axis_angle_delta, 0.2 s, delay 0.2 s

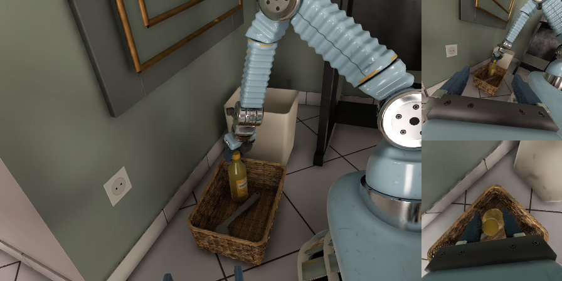R 439 -470 206, 27 -33 -91, -78 -63 -1, 46. L 437 105 425, 11 -99 -13, -99 -12 6, 94. Camera 347 328 837, 17 -80 -57, -99 -11 -13

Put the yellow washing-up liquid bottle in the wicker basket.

right position: 0.0 0.0 0.0; rotation: -0.93 0.37 0.00 0.3; gripper: 6.9
left position: 0.0 0.0 0.0
